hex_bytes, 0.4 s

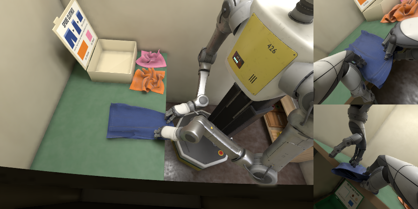R 98 857 382, -64 73 -24, -69 -68 -26, 0, tips 17 39 135, 26 54 136, 2 54 137, -11 50 131. L 88 847 279, 0 100 0, 95 0 -31, 91, tips 10 3 134, 25 -104 135, 7 -105 135, -11 -105 132. Base. Camera 1654, 3 87 50, 100 -3 0

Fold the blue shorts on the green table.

800800800800800800FFF8008008008008008008008008008008008007E98167288708048001F2800800800800800800800800800800800800800800800
